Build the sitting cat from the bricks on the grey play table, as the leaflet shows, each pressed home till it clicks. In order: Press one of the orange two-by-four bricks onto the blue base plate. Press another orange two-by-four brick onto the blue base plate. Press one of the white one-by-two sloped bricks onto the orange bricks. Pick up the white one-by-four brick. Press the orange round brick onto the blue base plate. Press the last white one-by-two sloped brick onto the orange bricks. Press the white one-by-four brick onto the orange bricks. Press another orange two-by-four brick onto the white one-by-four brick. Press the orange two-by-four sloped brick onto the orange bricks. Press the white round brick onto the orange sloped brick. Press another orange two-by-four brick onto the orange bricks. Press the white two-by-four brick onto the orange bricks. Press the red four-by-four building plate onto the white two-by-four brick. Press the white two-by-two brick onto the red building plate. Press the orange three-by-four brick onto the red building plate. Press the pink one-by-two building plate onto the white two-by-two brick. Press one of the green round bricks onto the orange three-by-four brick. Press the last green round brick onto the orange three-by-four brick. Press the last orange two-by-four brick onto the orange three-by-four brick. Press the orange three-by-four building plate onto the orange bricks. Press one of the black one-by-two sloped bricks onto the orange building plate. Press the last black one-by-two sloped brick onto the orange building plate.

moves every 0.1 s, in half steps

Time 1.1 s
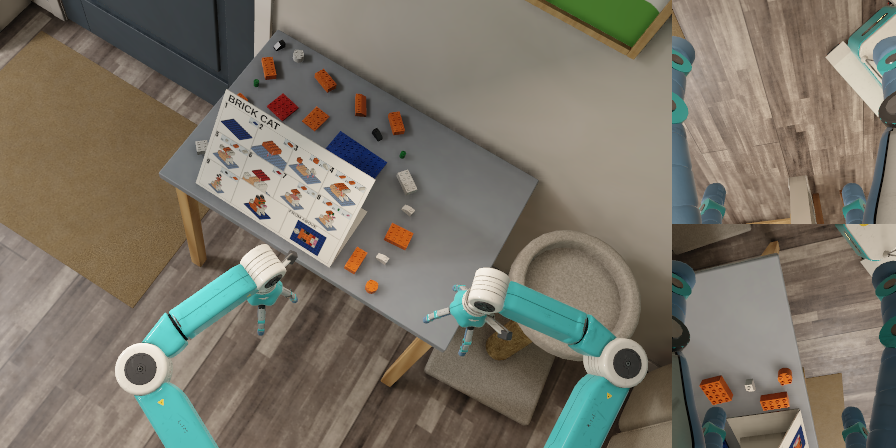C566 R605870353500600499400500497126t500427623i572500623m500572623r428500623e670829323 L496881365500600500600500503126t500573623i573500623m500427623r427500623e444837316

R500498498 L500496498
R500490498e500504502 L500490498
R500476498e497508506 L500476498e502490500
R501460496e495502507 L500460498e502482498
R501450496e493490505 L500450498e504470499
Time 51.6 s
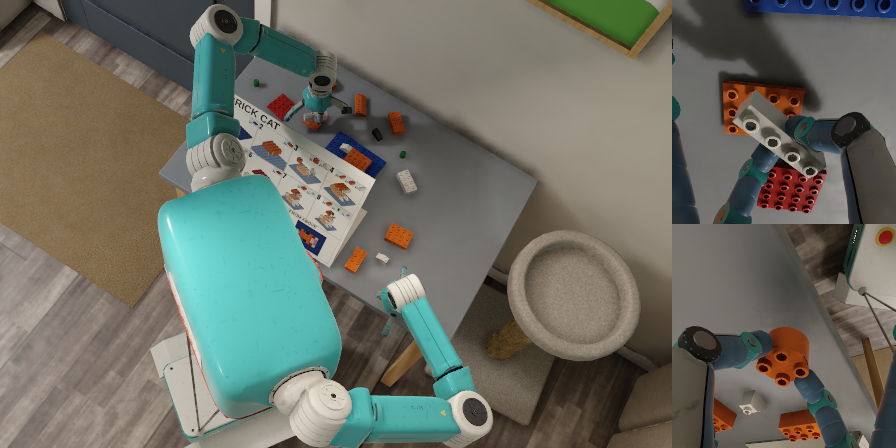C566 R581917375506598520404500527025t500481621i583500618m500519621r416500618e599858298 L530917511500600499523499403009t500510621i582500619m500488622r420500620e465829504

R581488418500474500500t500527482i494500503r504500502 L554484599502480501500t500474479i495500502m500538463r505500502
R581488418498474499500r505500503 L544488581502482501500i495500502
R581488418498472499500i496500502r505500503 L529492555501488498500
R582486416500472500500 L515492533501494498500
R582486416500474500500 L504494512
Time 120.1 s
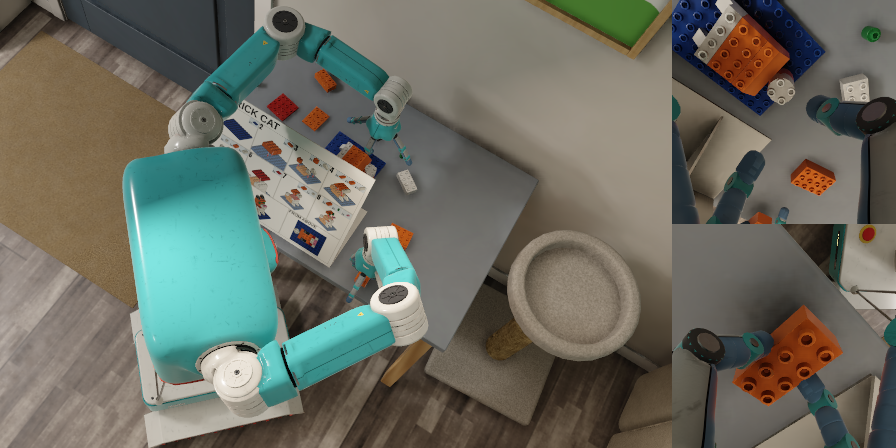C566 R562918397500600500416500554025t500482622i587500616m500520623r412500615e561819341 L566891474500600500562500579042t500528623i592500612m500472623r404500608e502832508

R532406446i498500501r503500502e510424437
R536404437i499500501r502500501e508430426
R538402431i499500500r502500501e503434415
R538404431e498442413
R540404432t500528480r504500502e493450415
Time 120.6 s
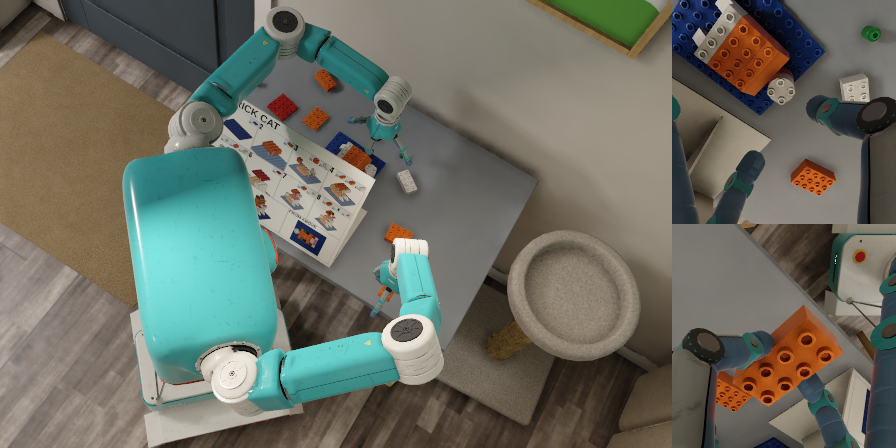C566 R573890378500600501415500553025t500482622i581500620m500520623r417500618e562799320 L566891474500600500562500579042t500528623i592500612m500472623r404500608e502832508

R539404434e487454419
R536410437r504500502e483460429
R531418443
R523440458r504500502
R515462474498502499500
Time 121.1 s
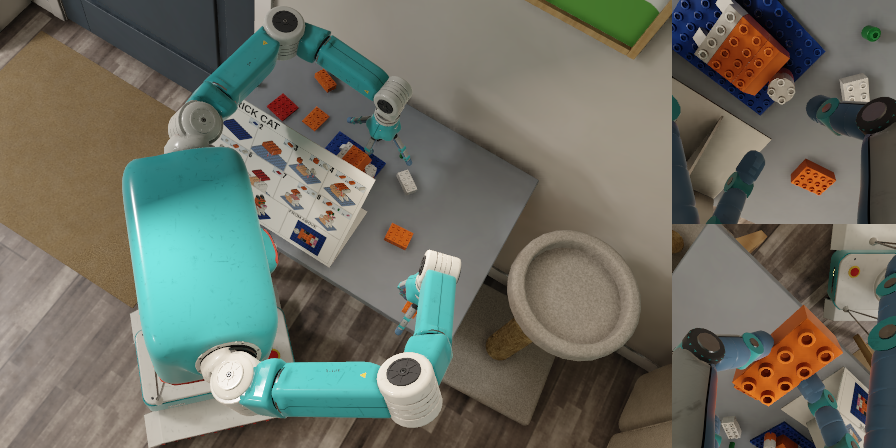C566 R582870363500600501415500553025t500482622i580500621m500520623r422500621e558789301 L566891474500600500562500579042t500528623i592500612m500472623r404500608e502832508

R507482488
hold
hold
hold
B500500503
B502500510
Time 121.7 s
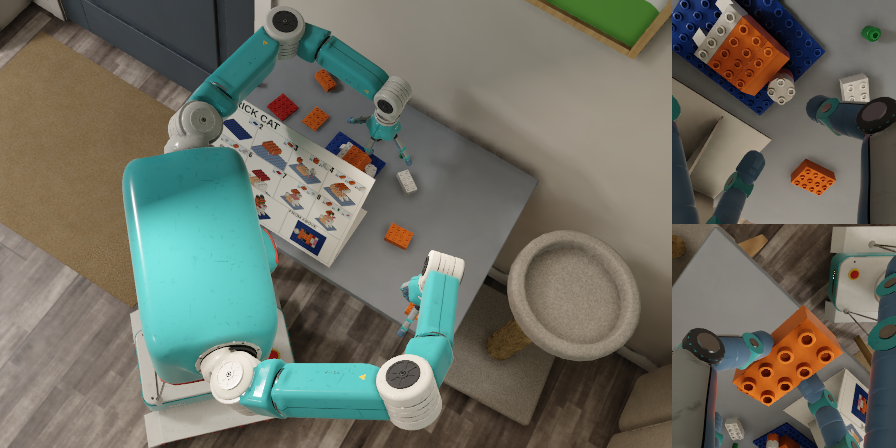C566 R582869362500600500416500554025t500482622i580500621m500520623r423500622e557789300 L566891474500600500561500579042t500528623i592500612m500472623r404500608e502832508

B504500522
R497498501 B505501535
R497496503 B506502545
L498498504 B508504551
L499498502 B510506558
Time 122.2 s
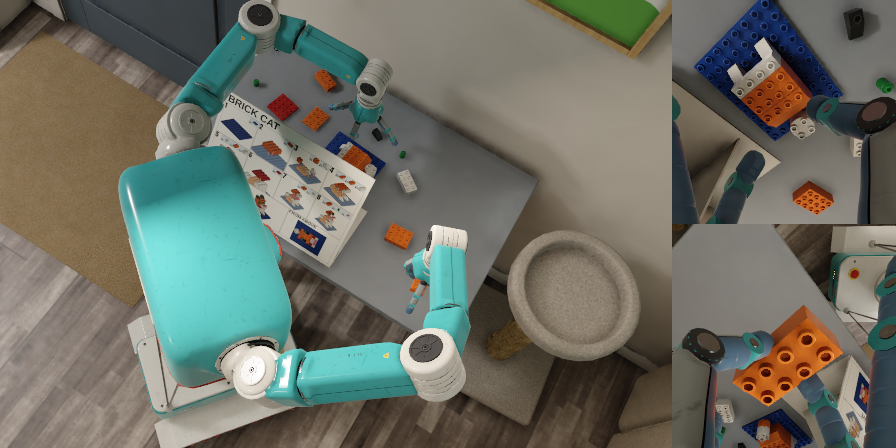C566 R586868379500600500409500541025t500482622i580500621m500520623r423500622e570789314 L554891488500600500550500587042t500528623i592500612m500472623r404500608e486832512

R501498503500498500500 B511507562
B511510561
L500498500 B512513560
B512516557
B511518555
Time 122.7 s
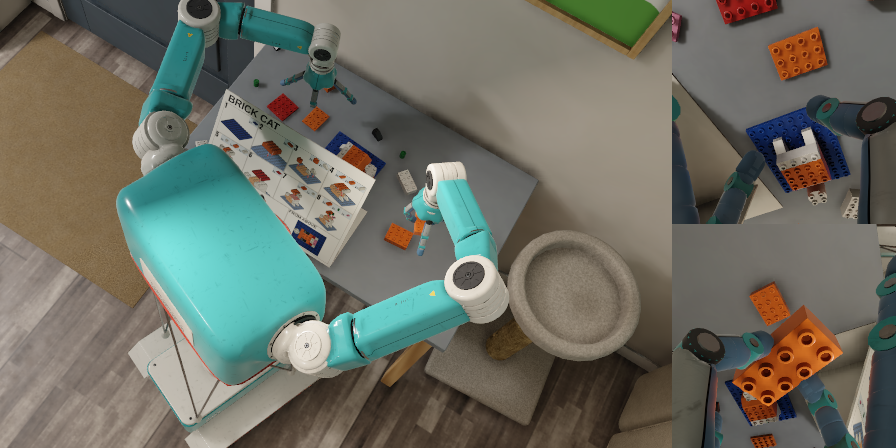C566 R587868416500600500401500512025t500482622i580500621m500520623r423500622e591789348 L524891510500600500522500598042t500528623i592500612m500472623r404500608e452832512

B510521552
B509524547
B508527541
B507529534
R499498498 B505531525
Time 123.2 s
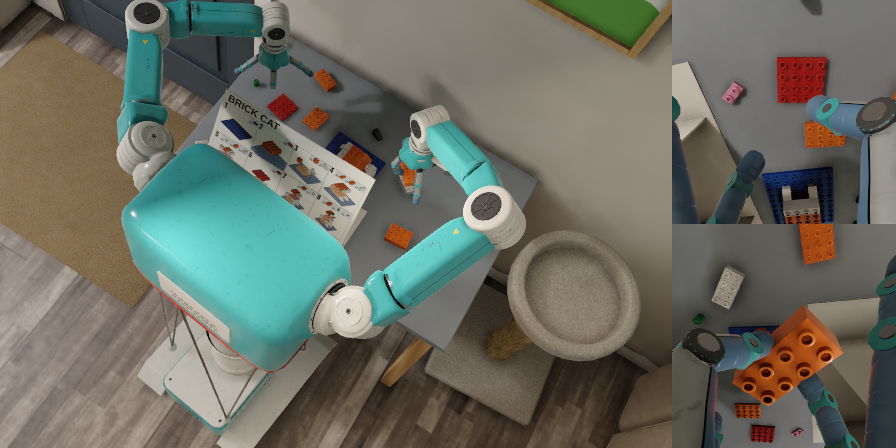C566 R580868446500600500401500486025t500482622i580500621m500520623r423500622e601789382 L496891521500600500496500600042t500528623i592500612m500472623r404500608e425832506

B503533515
B501535504
L501496497 B498537495
R499496494
hold
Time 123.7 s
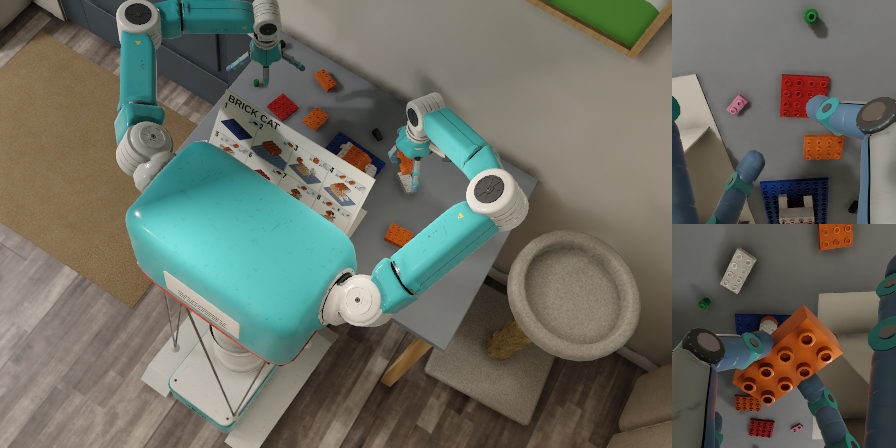C566 R580869451500600500401500483025t500482622i580500621m500520623r423500622e603789387 L493891523500600500493500600042t500528623i592500612m500472623r404500608e423832505

hold
hold
hold
hold
hold
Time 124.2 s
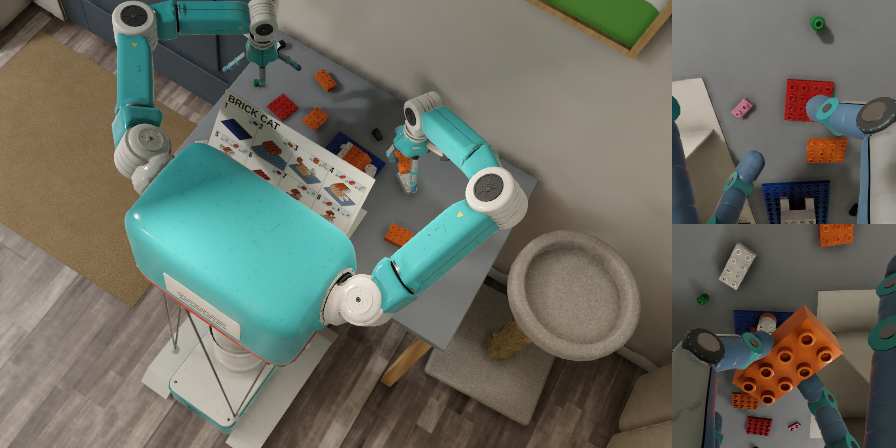C566 R578869452500600500402500481025t500482622i580500621m500520623r423500622e603789389 L490891523500600500491500600042t500528623i592500612m500472623r404500608e421832504

hold
hold
R492508506500506500500 B500500500
R483524515500516500500
R473546531500528500500
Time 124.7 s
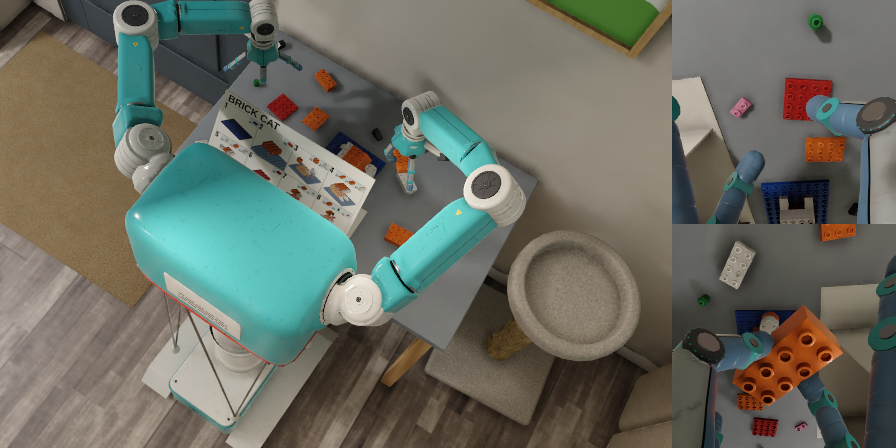C566 R577870453500600500401500485025t500482622i580500621m500520623r423500622e602790392 L491891523500600500492500600042t500528623i592500612m500472623r404500608e421832504

R463564540500540500500
R454576548502548499500e455540572
R452582554502550499500e447544574
R452582554500550500500e443554571
R452582554501552502500
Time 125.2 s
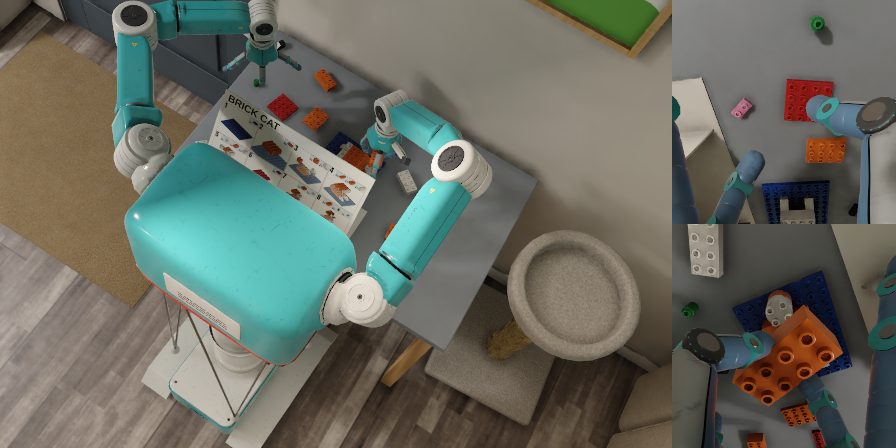C566 R565893468500600499405500530025t500482622i580500621m500520623r423500622e589802411 L490891523500600500491500600042t500528623i592500612m500472623r404500608e421832504

R455578550503548501500
R459574544502542499500
R474558528502528499500
R487540510502512499500e476530516
R496518502
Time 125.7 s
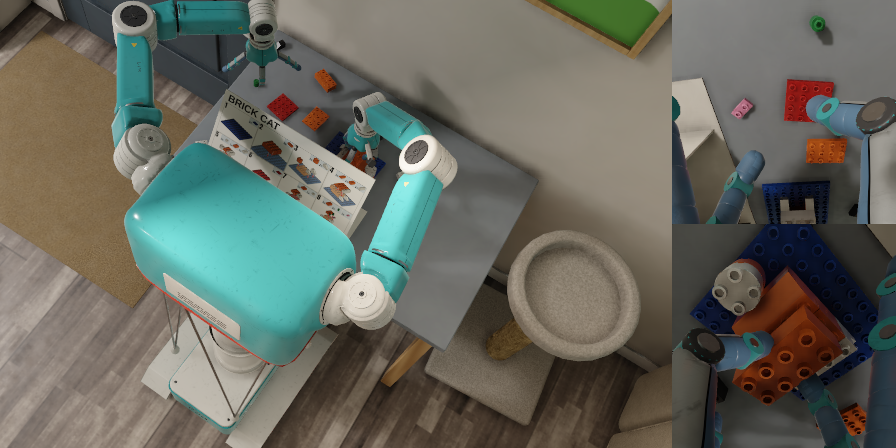C566 R557910477500600500419500559025t500482622i580500621m500520623r423500622e578818421 L490891523500600500491500600042t500528623i592500612m500472623r404500608e421832504

R498504501
hold
R499498498500500500500t500528481m500459465r501500500
hold
hold
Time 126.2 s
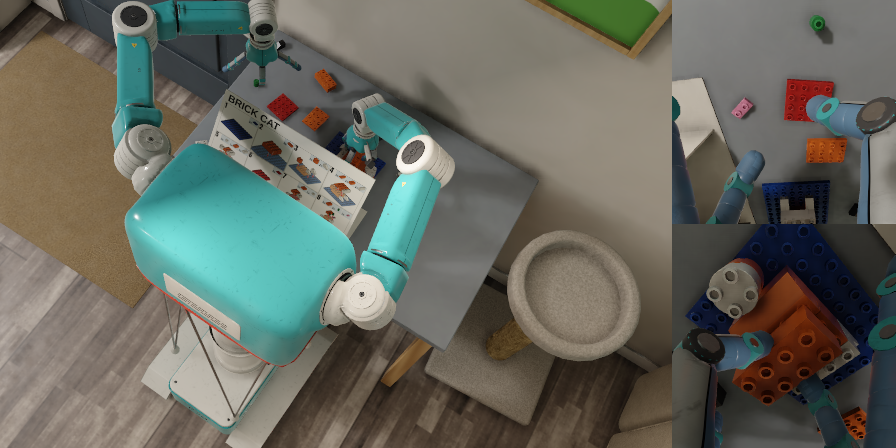C566 R556912478500600500419500559025t500482622i580500620m500520622r424500622e578818421 L490891523500600500491500600042t500528623i592500612m500472623r404500608e421832504

R499498494500502500500
R498500492
R499500494
R499502498
R499504498
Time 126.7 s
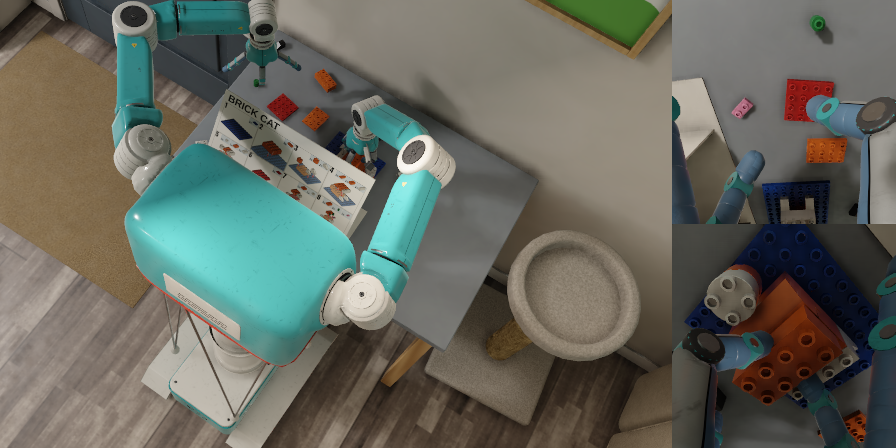C566 R556913477500600500420500560025t500482622i580500620m500520622r424500622e578818421 L490891523500600500491500600042t500528623i592500612m500472623r404500608e421832504

R499506498
hold
hold
hold
R499508498
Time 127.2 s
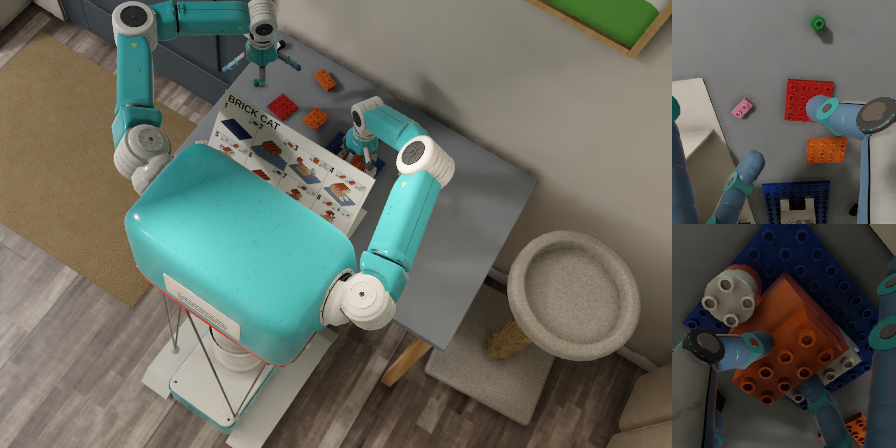C566 R556914477500600500420500560025t500482622i580500620m500520622r424500622e578819421 L490891523500600500491500600042t500528623i592500612m500472623r404500608e421832504

R499518498
R499522498
R499526498t500529479m500460468
R498528496
hold
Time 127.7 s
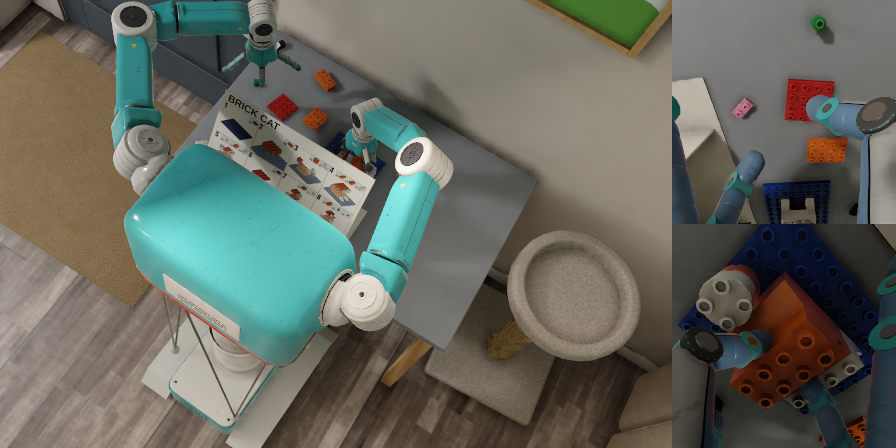C566 R556915477500600501420500560025t500481622i580500620m500518621r424500622e578821422 L490891523500600500491500600042t500528623i592500612m500472623r404500608e421832504

hold
hold
R500510496t500517492i502500499m500477488 L506506499500492500500t500502500m500498500
R500502496t500500501i501500500m500499500 L513518500500482500500
R501500497t500498500m500501500 L525536497500468500500
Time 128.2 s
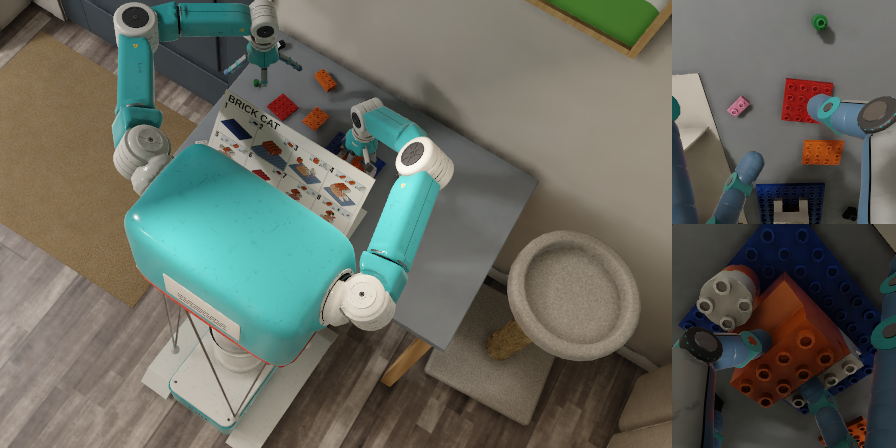C566 R556915477500600500420500560026t500480622i581500620m500520621r424500622e578820421 L492893523500600500485500599045t500529623i592500612m500471623r404500608e422833504

R499500498t500497500m500501500 L537548494500454500500
R499498498t500497499m500502500 L543558493500444500500
R499492498t500497500m500503500r499500499 L545566492500440500500
R501480497i502500499m500503500r496500498 L542564491500442500500
R501464497500502500500t500498500i504500498r494500497 L539554493500450500500
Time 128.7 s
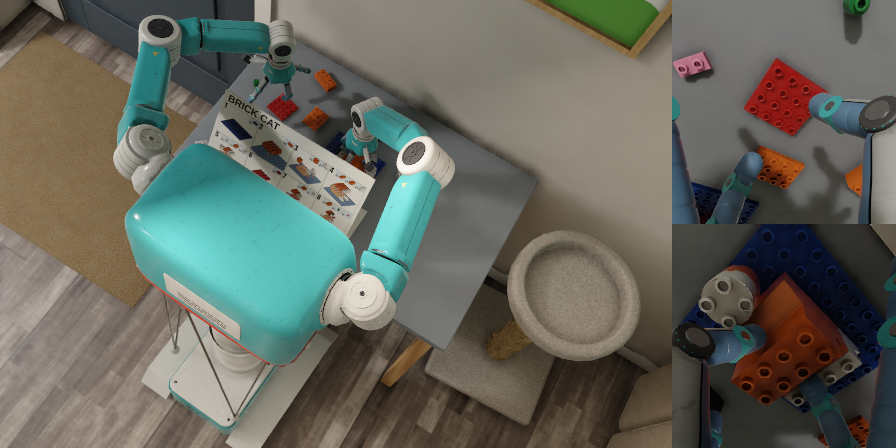C566 R556914477500600500420500560035t500476622i582500620m500523622r424500621e578819421 L503910521500600500439500579046t500530623i592500612m500470623r404500608e434844504

R511440495500506500500t500498501i509500494m500503501r488500493e510456489 L524542495500466500500
R529428491500512500500t500495501i509500494m500506501r487500492e519444480 L512528497502484499500
R558460481500524500500t500486501i506500495m500514501r488500492e534464475 L503512496502494499500
R586504472500538500500t500483500i508500494m500518501r491500494e549494472 L501504497
R598530469500542500500i507500494e548510475
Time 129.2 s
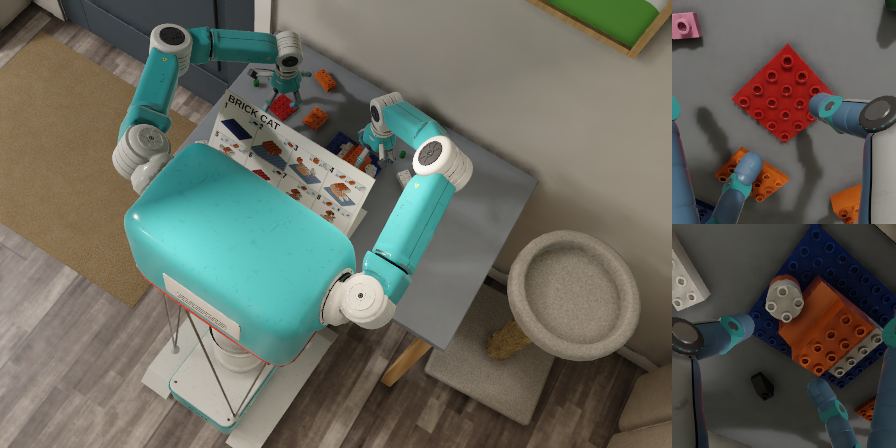C566 R566903474500600500429500571053t500466623i589500615m500532623r409500612e586810415 L507917521500600500426500567046t500530623i592500612m500470623r404500608e439848502

R595536468500542500500r497500497
R587536470500540500500t500497500i506500495
R580534473500534500500i503500497r499500499
R554530483500522500500i503500497r497500497e530532484
R525524492500512500500r497500497e516528492
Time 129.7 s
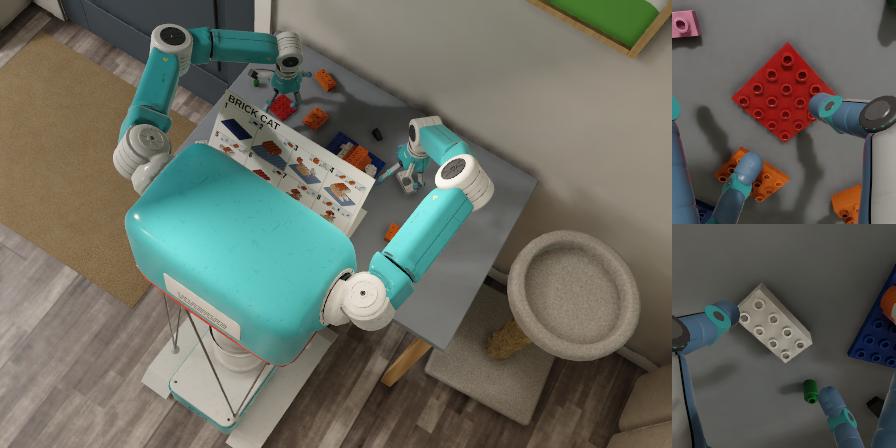C566 R590913467500600500459500591074t500456623i595500610m500544623r407500611e597817409 L507917521500600500426500568046t500530623i592500612m500470623r404500608e439848502

R507512497r497500497e506518499
R501504497
hold
hold
hold
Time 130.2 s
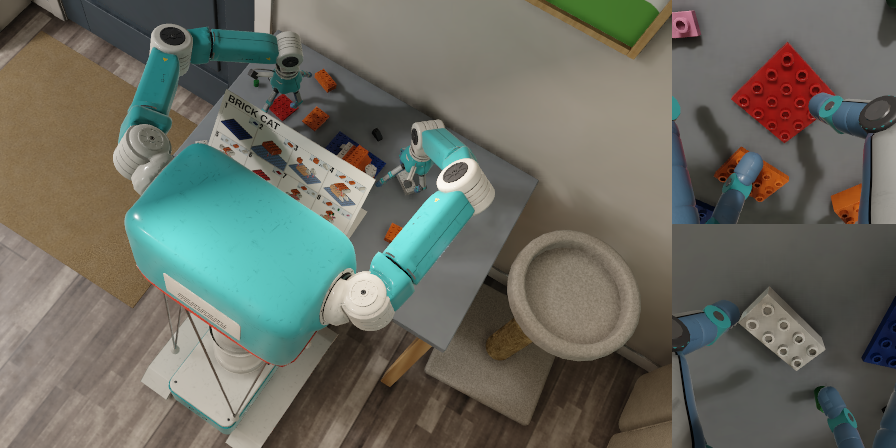C566 R592916466499600500462500592075t500456623i596500608m500544623r407500611e598819409 L507917521500600500426500568046t500530623i592500612m500470623r404500608e438848503

R497514499
R497534499499502498500t500504500m500496500r497500497
R499540498t500512500m500488500
R499534498t500509499i499500501m500488498r498500498
R499518498t500502500i500500501m500498500r497500497
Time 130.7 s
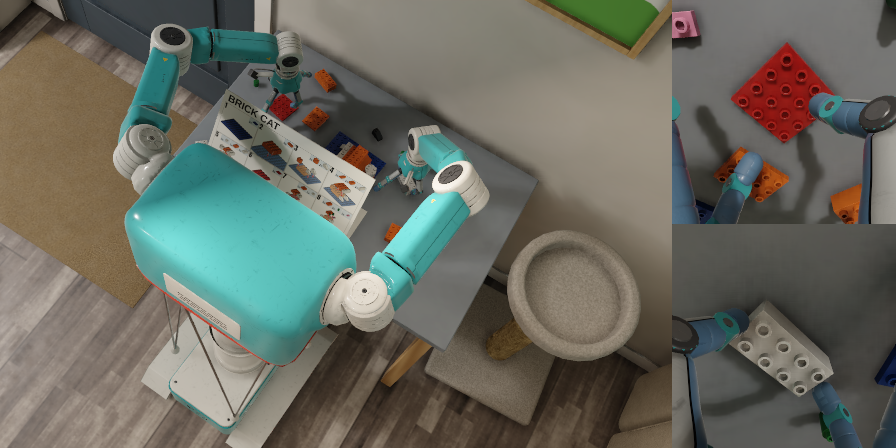C566 R592924466500600499463501593060t500463623i596500608m500537623r407500611e597825410 L507917521500600500426500568046t500530623i592500612m500470623r404500608e438848503

Rt500506498m500492498
Rt500521494i496500503m500473491r499500499
R499498498t500532487i495500504m500458479r501500501
R499496498t500534483i494500505m500454473r504500503
R497482499t500534483i496500503r504500503
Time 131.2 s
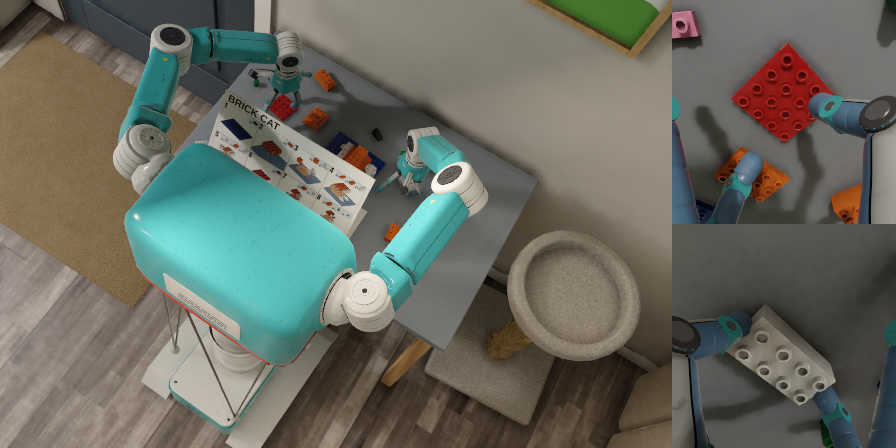C566 R592925466500600499462501593057t500465623i590500614m500536623r409500613e597826410 L507917521500600500426500568046t500530623i592500612m500470623r404500608e438848503

R494464501500504500500t500532485i497500502m500455475r504500503
R477446509500516500500t500531486i497500502m500456476r505500503e488456503 Le500498500
R457436516500530500500i497500502m500457477e474446510
R436438524500542500500t500530486i496500502r503500502e463454520
R424448527500552500500r504500502
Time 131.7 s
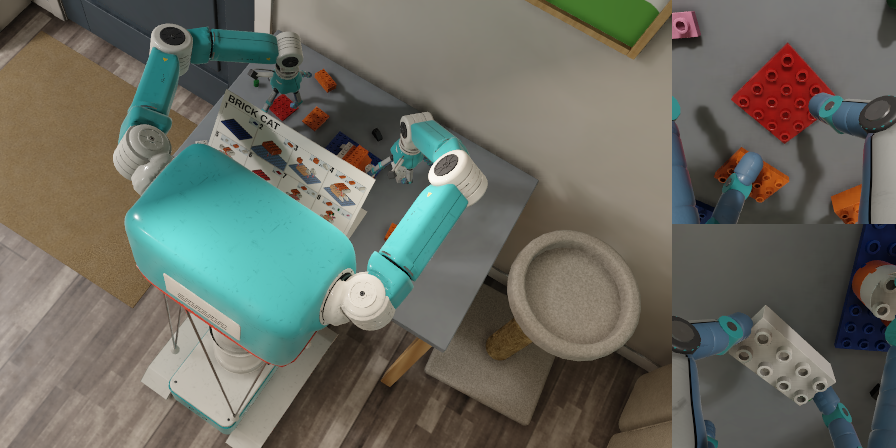C566 R583912469500600499483501599057t500466622i584500618m500536623r416500618e592815413 L507917521500600500426500568046t500530623i592500612m500470623r404500608e439848503

R419460530500556500500i497500502m500457478r505500503e455482526
R416472529498558501500i496500502r503500502
R415478531498560501500i496500502m500457477r503500502
R415480531500560500500
R421486529500556500500t500530487i498500501r500500499
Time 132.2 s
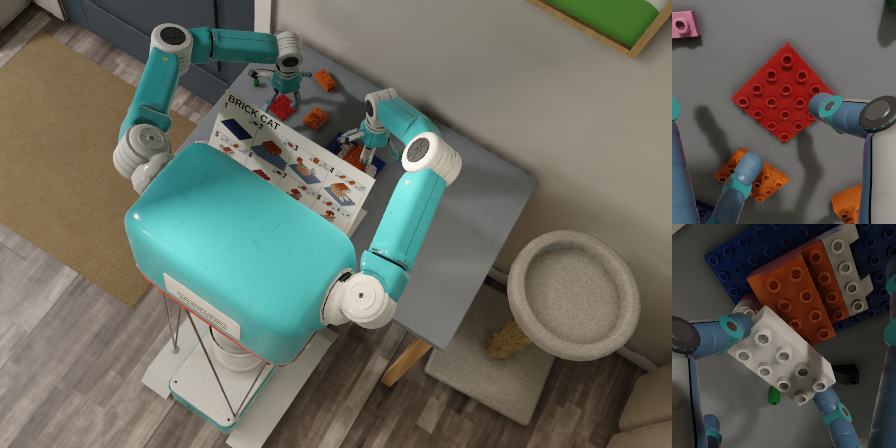C566 R563905477499600498532502595057t500466622i579500621m500536623r420500620e578812420 L507917521500600500426500568046t500530623i592500612m500470623r404500608e439848503

R430492525500548500500i498500501r499500499e458518520
R454506515501532502500i498500501r500500499e474522515
R480518505501516502500m500458478r503500501
R494514501
R497506499
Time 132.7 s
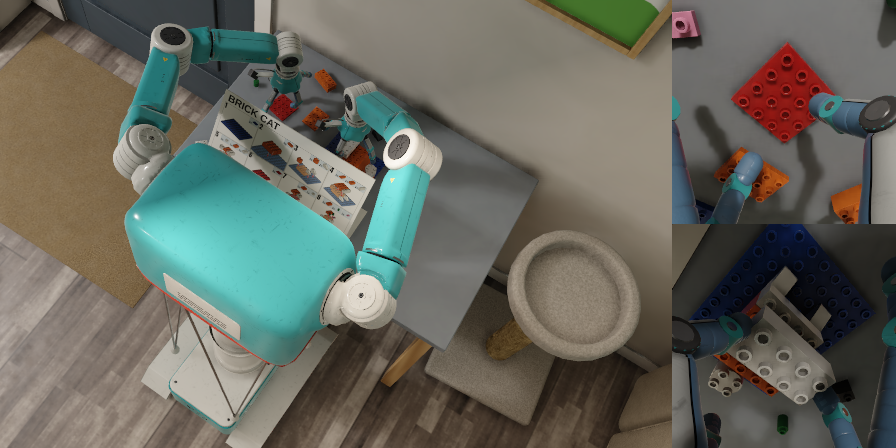C566 R550907482498600498560502580057t500466622i577500622m500536623r422500621e570816424 L507917521500600500426500568046t500530623i592500612m500470623r404500608e439848503

hold
hold
hold
R499508498501500497500
R497518499503498496500
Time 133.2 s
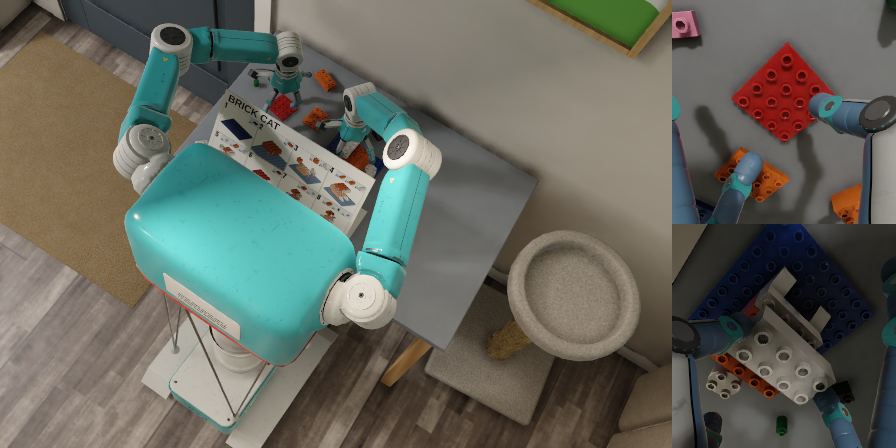C566 R550908482499600499560502580057t500466622i577500622m500536623r423500621e570817424 L507917521500600500426500568046t500530623i592500612m500470623r404500608e439848503

R497520499503498496500
R499516498
R501510497
R499506498
R499504498
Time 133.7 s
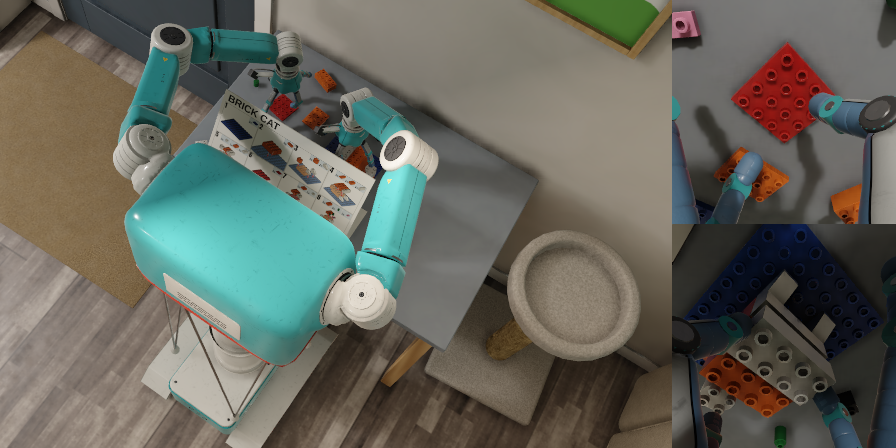C566 R550913482500600500559500581057t500466622i577500622m500536623r423500621e569820424 L507917521500600500426500568046t500530623i592500612m500470623r404500608e439848503

R499504498
hold
R499502498
hold
hold
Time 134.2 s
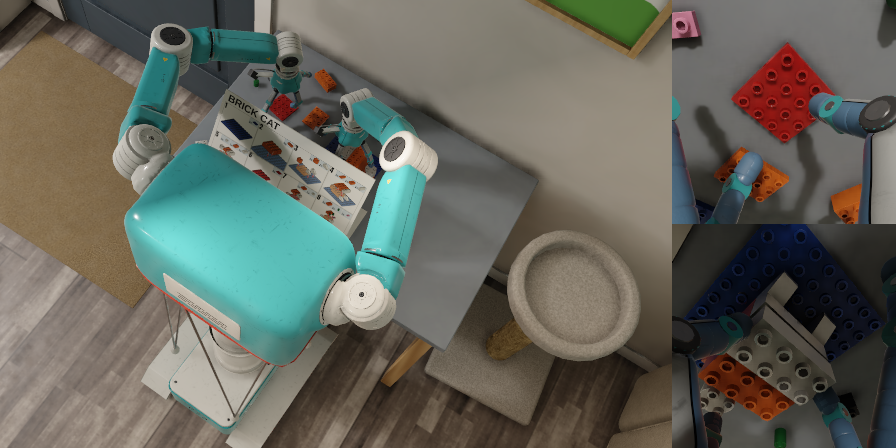C566 R550913482500600500559500581057t500466622i577500622m500536623r423500621e569820424 L507917521500600500426500568046t500530623i592500612m500470623r404500608e439848503

R499498498
R499496498
hold
hold
R499500498500502500500
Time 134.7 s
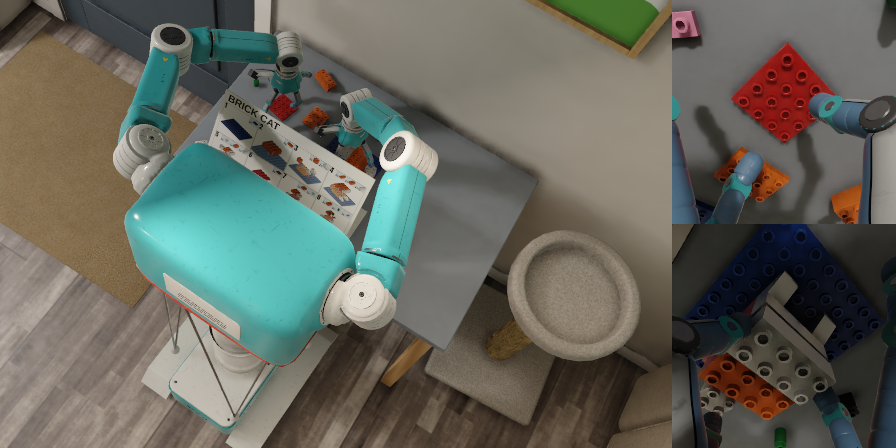C566 R550913482500600500559500581057t500466622i577500622m500536623r423500621e569820424 L507917521500600500426500568046t500530623i592500612m500470623r404500608e439848503

R499502498
R499502498
hold
hold
R499510498
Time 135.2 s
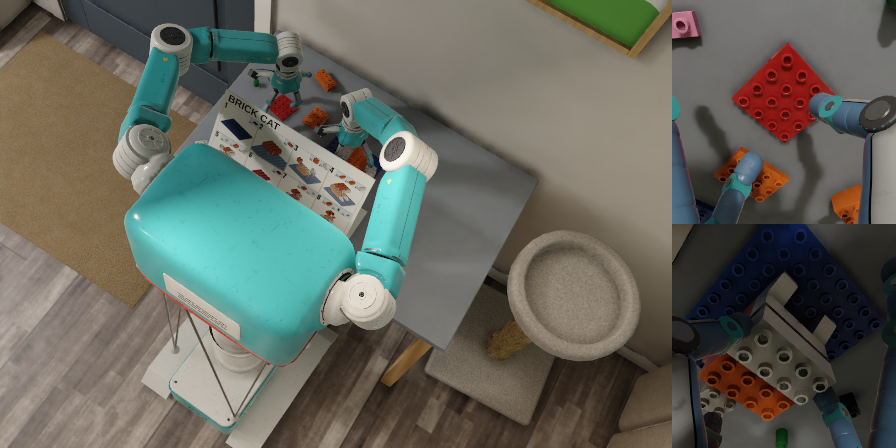C566 R550913482500600500560500580057t500466622i577500622m500536623r423500621e569820424 L507917521500600500426500568046t500530623i592500612m500470623r404500608e439848503

R498520496
R498524496
R500528496
R498524496
R498522496t500531486i499500500m500457478r501500501
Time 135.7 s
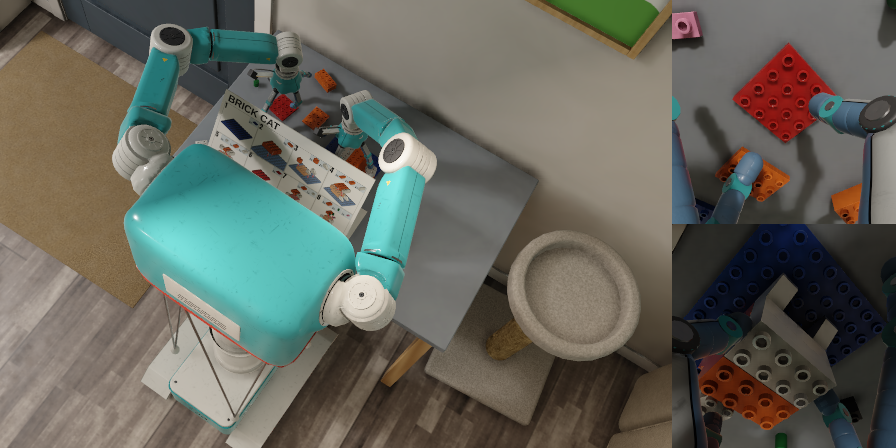C566 R550915482500600501560499580057t500466622i577500622m500535622r423500621e569822425 L507917520500600500426500568046t500530623i592500612m500470623r404500608e439848503

hold
Rt500532485i499500500m500456477
hold
hold
R498510496t500518494m500475492
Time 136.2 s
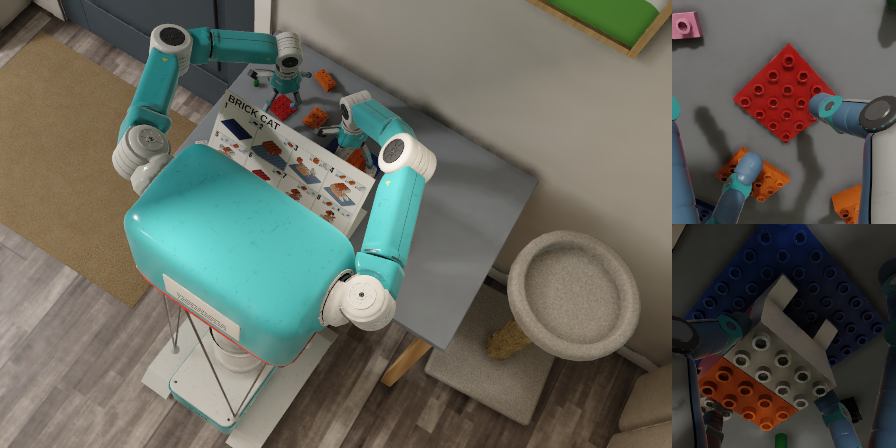C566 R550915482500600501560499580057t500465622i575500622m500535622r424500622e569822425 L507917520500600500426500568046t500530623i592500612m500470623r404500608e439848503

R498502496t500500501m500499500
R498500496t500498500m500501500
Rt500497500m500502500
R498498496t500497499m500502500
R499492498t500494500i506500497m500505500r494500497
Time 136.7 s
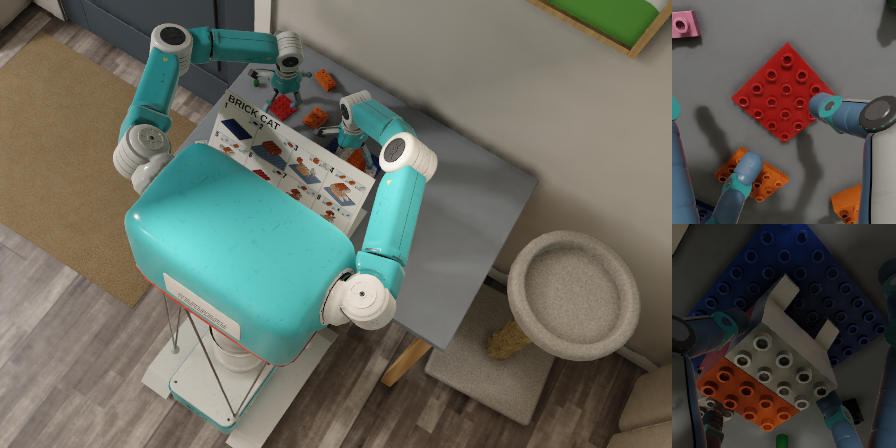C566 R550915481500600500560500580064t500462622i575500622m500539622r424500622e569822425 L507917521500600500426500568046t500530623i592500612m500470623r404500608e439848503

R500476500i511500494m500506501r488500493e497482499 Le500498500
R502458499t500496501i512500494r486500491e500466496
R510430493i511500493m500502501r487500491e512444488
R525416482i510500493r490500493
R558446459i508500494r493500495 L499498498
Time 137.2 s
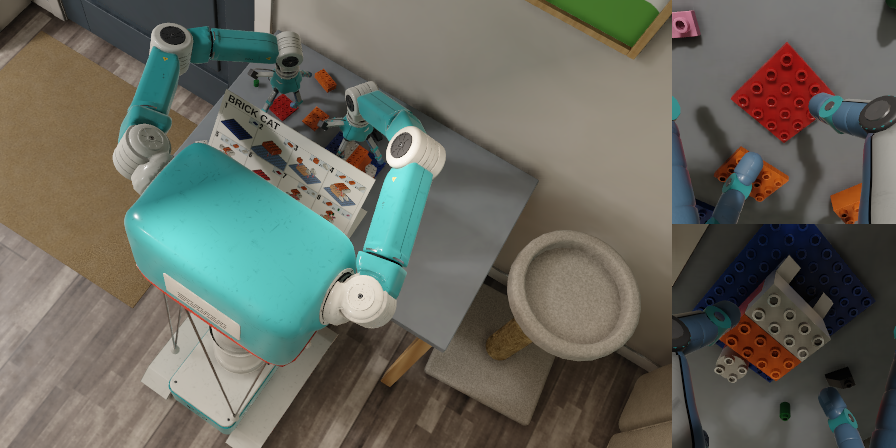C566 R552902480500600500560500580075t500456623i590500614m500544623r408500612e572810422 L507917521500600500426500568046t500530623i592500612m500470623r404500608e439847503

R591488439i506500495r496500497
R606510430e577474452
R610514428e573482450
R606514430i503500497e584496438
R607514427i503500497e585508433
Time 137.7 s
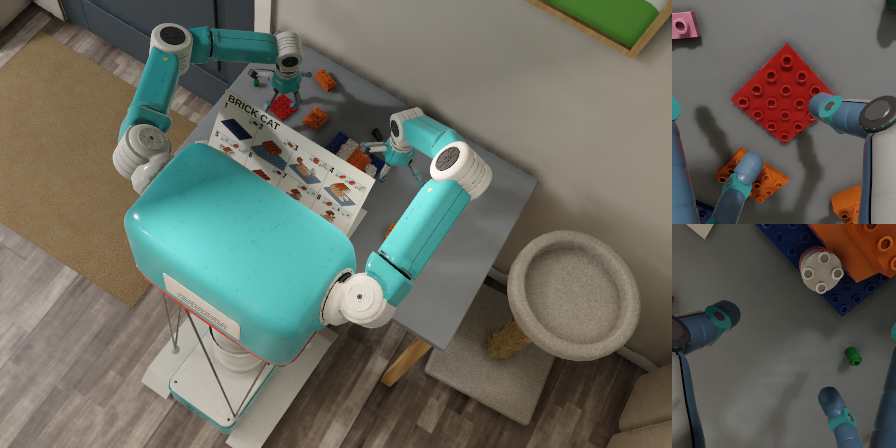C566 R580903462500600500560500580074t500456623i594500611m500544623r404500609e594804408 L507917521500600500426500568046t500530623i592500612m500470623r404500608e439847503

R607514427e586518424
R606514430i502500498
R601514434e566526424
R592512438
R568508452i502500498
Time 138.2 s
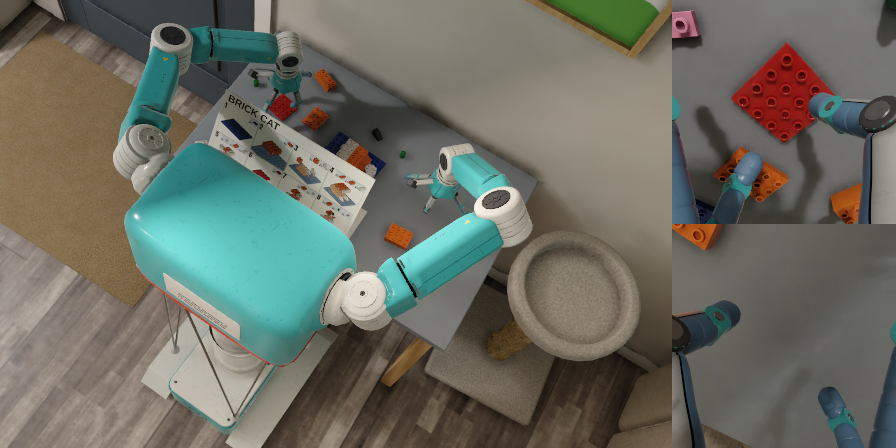C566 R606907445500600500560500580074t500456623i593500611m500544623r404500609e614809387 L507917521500600500426500568046t500530623i592500612m500470623r404500608e439847503

R542504471
R520500486
Ri502500498
hold
Ri502500498
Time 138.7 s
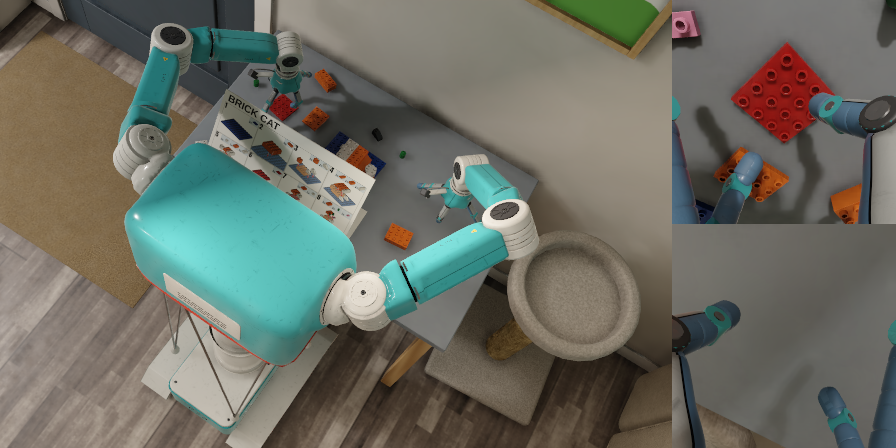C566 R615908440500600500560500580074t500456623i592500612m500544623r404500609e616810383 L507917521500600500426500568046t500530623i592500612m500470623r404500608e439847503

Ri502500498 L499498498
Ri502500498 L497508499500502500500
L496520500
L494530501500504500500
Ri504500497 L496534500
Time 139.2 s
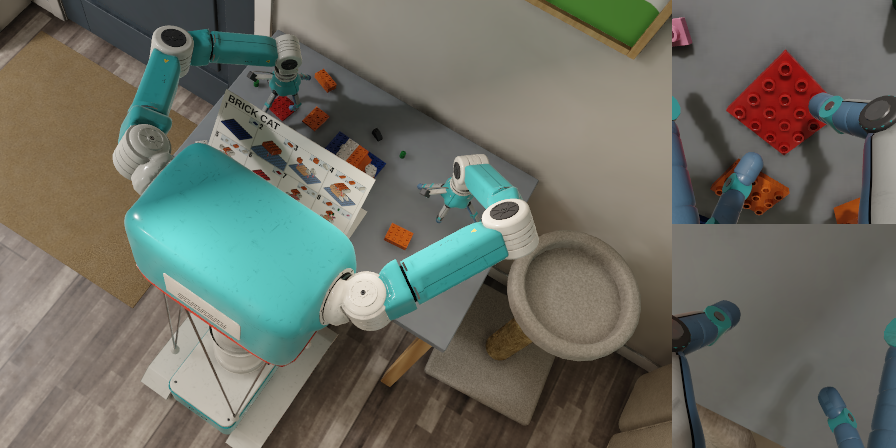C566 R615908440500600500560500580074t500456623i590500614m500544623r404500609e616810383 L506920521500600500427500569046t500530623i592500612m500470623r404500608e439850502

L497528499
L499518498
Ri503500497
Ri503500497 L499500498
Ri503500497 Lt500496500m500504500
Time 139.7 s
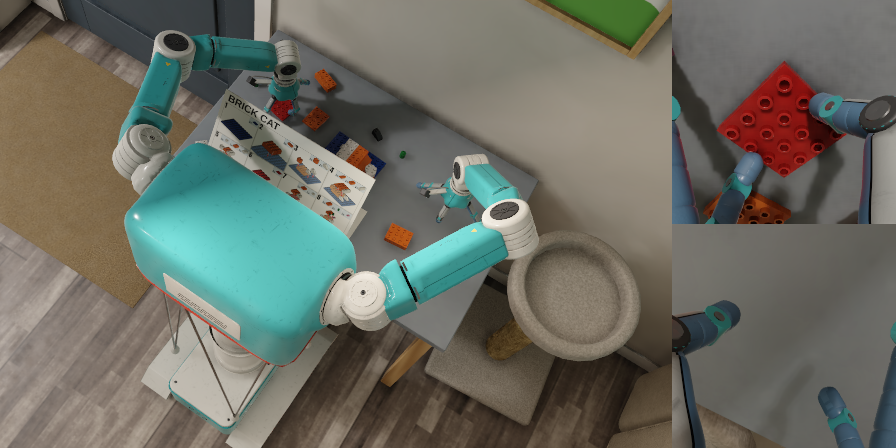C566 R615908440500600500560500580074t500456623i593500612m500544623r404500609e616810383 L506926521500600500428500569046t500530623i592500612m500470623r404500608e439852501

Lt500499500
Lm500505500
Lt500497499m500504499r500500501
Lt500492498i502500498m500509497r502500502
Li500500499m500509497r504500504
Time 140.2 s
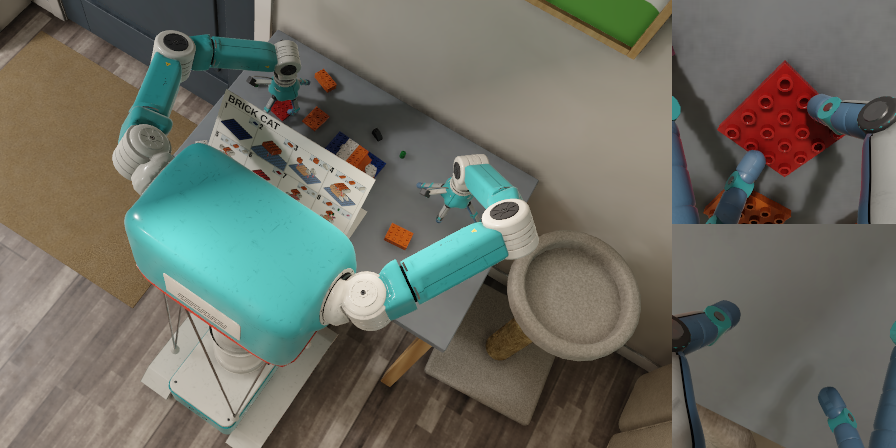C566 R615908440500600500560500580074t500456623i593500611m500544623r404500609e616810383 L506926521500600500428500569041t500527623i592500612m500473623r404500609e439852501

Lt500492498i499500501m500510497r505500504
Lt500493497i498500502m500511496r505500504
Lt500492497i498500502m500513495r505500504
Lt500491497i497500502r505500504
Li497500502r506500504
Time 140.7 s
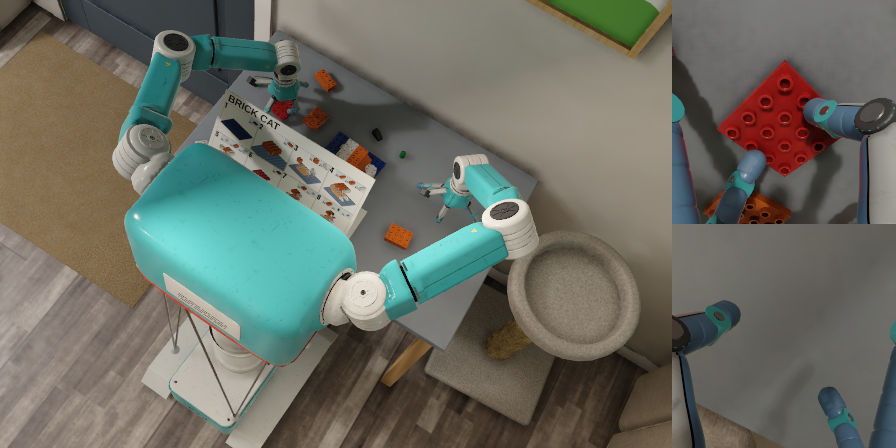C566 R615908440500600500560500580074t500456623i593500611m500544623r404500609e616810383 L506926521500600500428500569039t500526623i588500616m500473623r411500614e439852501

L499496498
L499482498500502500500i499500500r504500503
L506464495500506500500r505500503
L528454476499524498500
L549454454500544500500m500514495r501500501
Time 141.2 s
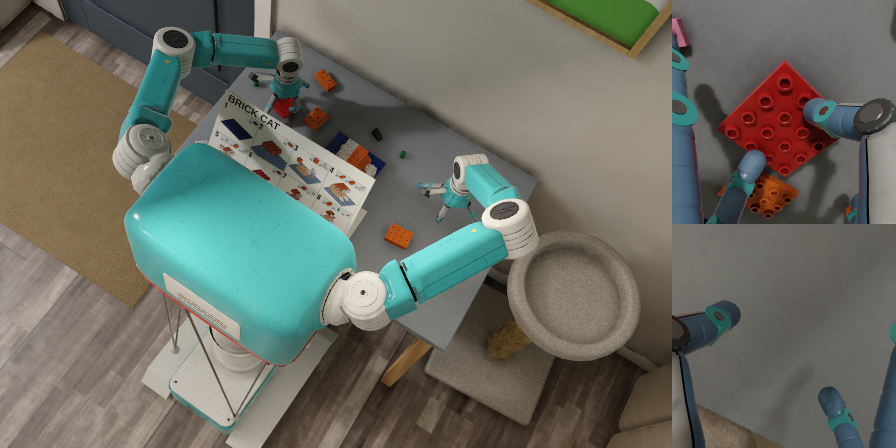C566 R615908440500600500560500580074t500456623i593500611m500544623r404500609e616810383 L508921519500600500434500575039t500525623i581500620m500473623r419500620e440849502

L563458441500556500500r501500500
L567466437500560500500
L569468436500562500500r500500499
L571468435500562500500r502500501
L571468435500562500500r504500502
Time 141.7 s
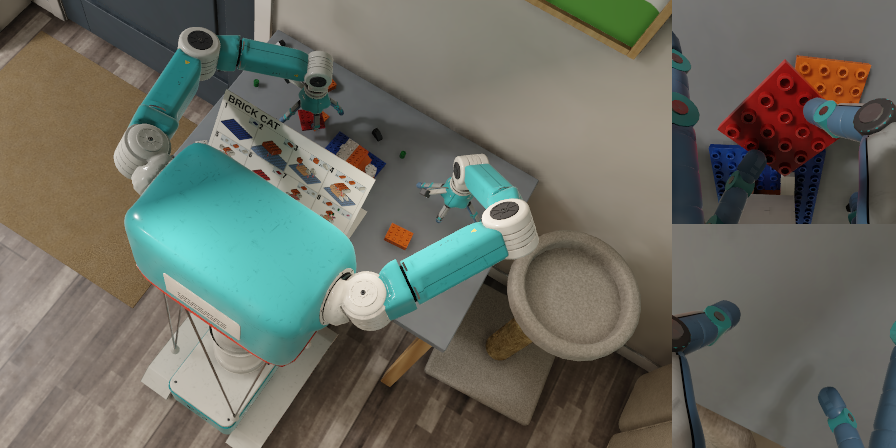C566 R615908440500600500560500580074t500456623i593500611m500544623r404500609e616810383 L527911502500600500485500599039t500526623i580500620m500474623r419500619e456845499

L570470433500562500500
L571472435499562498500
L571474435501564497500
L567480437502560499500
L559486443500554500500
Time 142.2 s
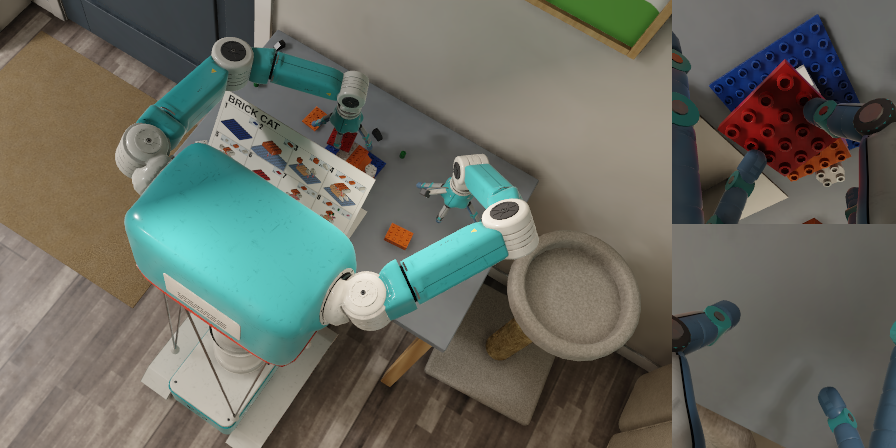C566 R615908440500600500560500580074t500456623i593500611m500544623r404500609e616810383 L547905485500600500543500590039t500526623i580500620m500474623r423500622e476842491

L539502461500536500500
L520516482501518497500
L506516495
hold
L499500498500500500500
